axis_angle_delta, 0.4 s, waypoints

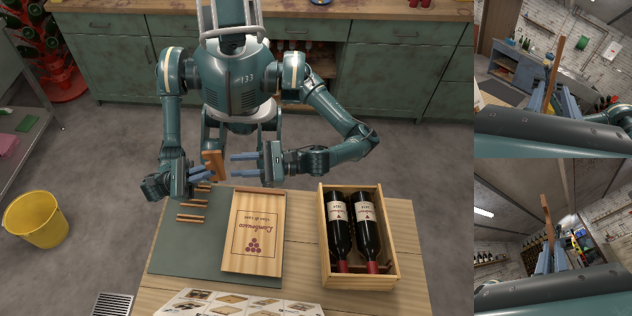R 523 11 401, -2 85 52, 96 16 -24, 7. L 514 77 417, 15 -99 0, -96 -15 24, 32. Base. Camera 1056 194 1158, -60 -12 -79, -13 99 -5

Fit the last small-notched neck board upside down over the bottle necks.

right position: 0.0 0.0 0.0; gripper: 0.0
left position: 0.8 -3.5 0.2; rotation: -0.28 -0.32 0.91 0.1
base: 0.0 0.0 0.0
